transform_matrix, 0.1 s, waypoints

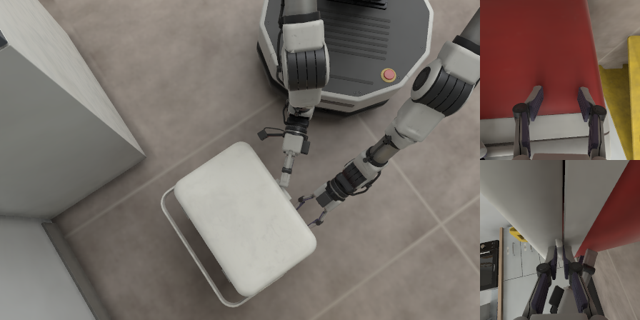R 571 -114 298, 99 -4 -15, -14 13 -98, 9. L 654 -39 228, 62 -51 -59, 69 72 9, 56. Camera 740 -206 1380, -19 -4 -98, -19 98 0
right matrix: -0.059 -0.140 0.988 0.571 -0.991 0.130 -0.041 -0.114 -0.123 -0.982 -0.147 0.298; gripper: 0.009
left matrix: -0.382 0.686 0.619 0.654 0.463 0.722 -0.515 -0.039 -0.800 0.090 -0.594 0.228; gripper: 0.056

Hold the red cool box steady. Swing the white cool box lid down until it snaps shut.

right matrix: -0.062 -0.149 0.987 0.566 -0.988 0.149 -0.039 -0.111 -0.141 -0.978 -0.156 0.296; gripper: 0.048
left matrix: -0.382 0.684 0.621 0.654 0.460 0.724 -0.515 -0.038 -0.801 0.089 -0.591 0.228; gripper: 0.095
